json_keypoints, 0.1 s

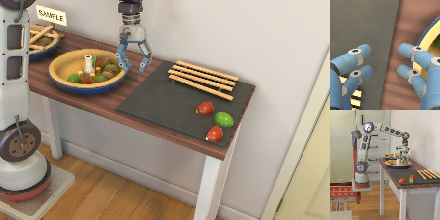R 720 -186 110, -10 -17 -98, -19 97 -15, 39, tips 19 -28 147, 18 28 146, -18 28 146, -18 -28 146. Base. Camera -177 -669 683, 75 30 -60, 42 -91 7
{"arm": {"points": [731.8, -166.0, 227.4, 725.2, -214.7, 114.0, 714.2, -157.4, 105.4], "thumb": [18.7, -27.5, 146.7], "index": [18.4, 27.5, 146.4], "middle": [-18.4, 27.5, 146.2], "ring": [-18.4, -27.8, 146.4]}, "base": [0.0, 0.0, 0.000]}

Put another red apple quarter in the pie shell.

{"arm": {"points": [709.3, -216.2, 228.6, 709.2, -267.4, 116.0, 702.5, -209.0, 105.3], "thumb": [18.7, -28.3, 146.6], "index": [18.4, 28.4, 146.3], "middle": [-18.4, 27.6, 146.2], "ring": [-18.4, -27.9, 146.4]}, "base": [0.0, -0.1, 0.000]}
